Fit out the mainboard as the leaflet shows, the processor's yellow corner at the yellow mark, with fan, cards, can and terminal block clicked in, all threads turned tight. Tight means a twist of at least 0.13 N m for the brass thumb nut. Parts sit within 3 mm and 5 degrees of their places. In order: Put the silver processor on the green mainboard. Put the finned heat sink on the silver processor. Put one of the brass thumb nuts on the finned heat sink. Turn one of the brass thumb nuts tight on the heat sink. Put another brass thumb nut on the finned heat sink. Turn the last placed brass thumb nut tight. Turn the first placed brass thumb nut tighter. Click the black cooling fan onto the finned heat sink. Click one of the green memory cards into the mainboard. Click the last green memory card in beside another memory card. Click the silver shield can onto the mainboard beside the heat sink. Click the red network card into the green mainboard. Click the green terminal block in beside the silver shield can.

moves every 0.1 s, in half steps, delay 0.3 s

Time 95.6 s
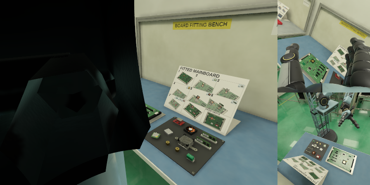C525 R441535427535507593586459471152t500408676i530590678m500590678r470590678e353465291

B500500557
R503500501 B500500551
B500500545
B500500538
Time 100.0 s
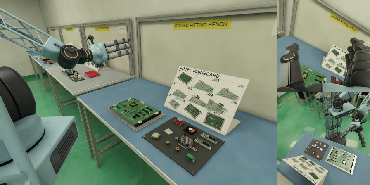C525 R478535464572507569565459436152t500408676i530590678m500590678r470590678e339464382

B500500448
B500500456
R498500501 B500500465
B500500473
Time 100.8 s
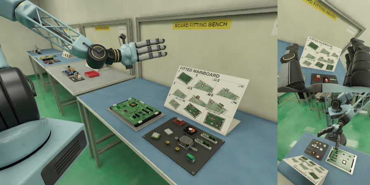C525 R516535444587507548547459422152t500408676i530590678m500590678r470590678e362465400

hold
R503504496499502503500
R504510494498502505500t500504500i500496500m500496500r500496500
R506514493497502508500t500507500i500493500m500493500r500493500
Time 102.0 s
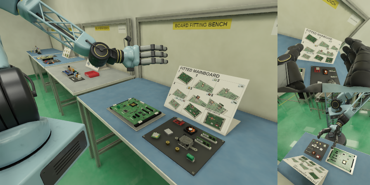C525 R519543439588522541547461421122t500424676i530570678m500570678r470570678e368457397

R505530478492508521500t500508499i500488500m500488500r500488500
R503530479492506521500t500509499i500488500m500488500r500488500
R500532480491506524500t500510500i500488500m500488500r500488500
R499530479493508523500t500510500i500488500m500488500r500488500
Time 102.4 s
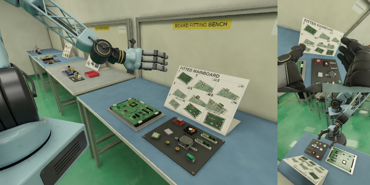C525 R521550435586537535548463420101t500432676i530556678m500556678r470556678e374450394

R499528479493508523500t500511500i500488500m500488500r500488500
R497528479493506523500t500511500i500488500m500488500r500488500
R497526479494506525500t500510500i500488500m500488500r500488500
R497526479496504524500t500511500i500488500m500488500r500488500
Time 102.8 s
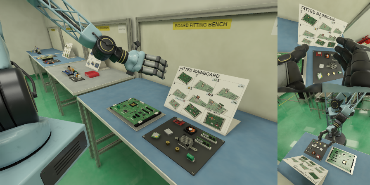C525 R520557430581551528549467420077t500443676i530542678m500542678r470542678e381443391

R493526481495504522500t500511500i500488500m500488500r500488500
R492524479495504522500t500512500i500488500m500488500r500488500
R491522482496504524500t500512500i500488500m500488500r500488500
R491520480497504526500t500512500i500495500m500495500r500495500
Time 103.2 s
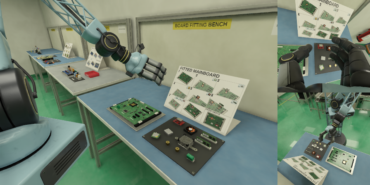C525 R519563426573564524551472419051t500454676i530529678m500529678r470529678e392435385

R491520480497504526500t500512500i500495500m500495500r500495500
R489518481496502524500t500512500
R487516482498502523500t500512500
R487512482499502525500t500502499i500498499m500498499r500498499
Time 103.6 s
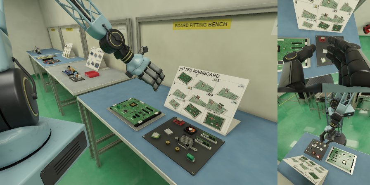C525 R517568422562576520553478418029t500467676i530519678m500519678r470519678e403428379

R487510482499500525500t500510496i500494498m500494498r500494498
R486506480499498525500t500502500i500501500m500501500r500501500
R485504478500498524500t500503501i500501501m500501501r500501501
R486500476500498524500t500501502i500503501m500503501r500503501
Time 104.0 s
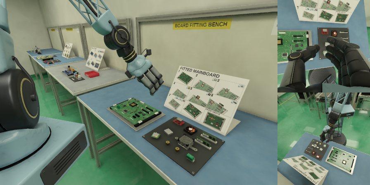C525 R514571418549586518555486418017t500476675i530516677m500516677r470516677e415423371

R488496475500496524500t500501500i500499500m500499500r500499500
R489492472500494522500t500510496i500494498m500494498r500494498
R489488468500494520500t500501500i500501500m500501500r500501500
R490486465501494515500t500500501
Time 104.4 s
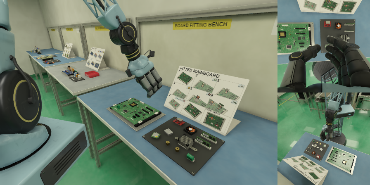C525 R511571413534592518558495419014t500479676i530517678m500517678r470517678e427418359

R494484468498494510500
R496486473496494506500
R496490478497494504500
R498492481498496501500
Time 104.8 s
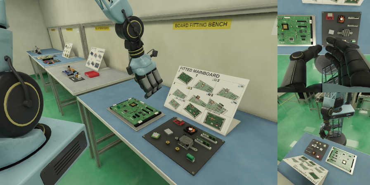C525 R509569406523595519562501421012t500481675i530517678m500517678r470517678e432415349

R499494485497498499500
R499496494
R499498498498500501500
R500500500
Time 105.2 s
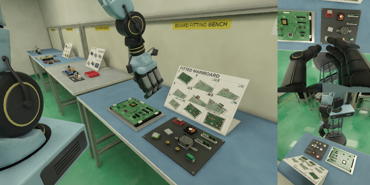C525 R508567402521596518564500423013t500481676i530517678m500517678r470517678e432413344

hold
hold
R500506500e502506499
R500518500e502518499
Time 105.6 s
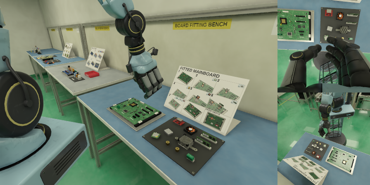C525 R508567402521596518564500423013t500481676i530517678m500517678r470517678e432413344

R500532500e501532497
R502542499e501542502
R502552499e502546510
R500552500e502546510
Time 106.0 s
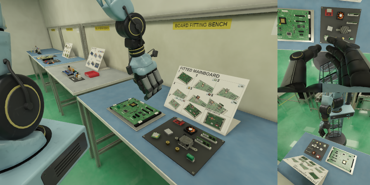C525 R508570402521596518564500423013t500481676i530517678m500517678r470517678e432417344

R500548500e502544504
R500542500e500544500
R500544500e500544500
R500544500e500544500
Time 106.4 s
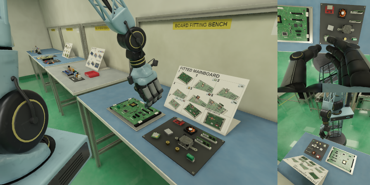C525 R508581402521596518564500423013t500481676i530517678m500517678r470517678e432426346

R500544500e500544500
R500542500e499544498
R500542500e498544496
R500544500e499544498
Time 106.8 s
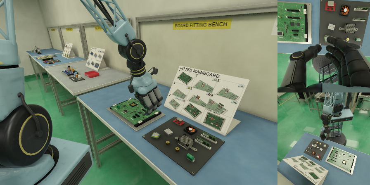C525 R509590402521596518564500423013t500481676i530517678m500517678r470517678e432435346

R499546498e500544500
R500544500e500544500
R500542500e499544498
R500536500e498542492
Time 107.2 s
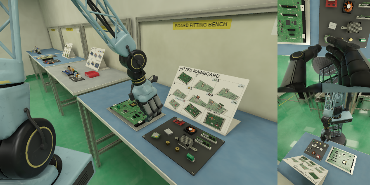C525 R508599402521596518564500423013t500481676i530517678m500517678r470517678e432444346

R500526500e496536486
hold
R500502500
hold
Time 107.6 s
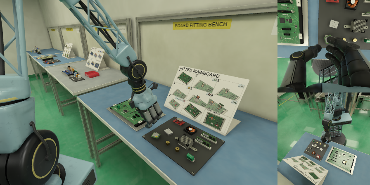C525 R508606402521596517564500423013t500481676i530517678m500517678r470517678e432453344

hold
hold
R502502499497490499500
R504502500495480498500
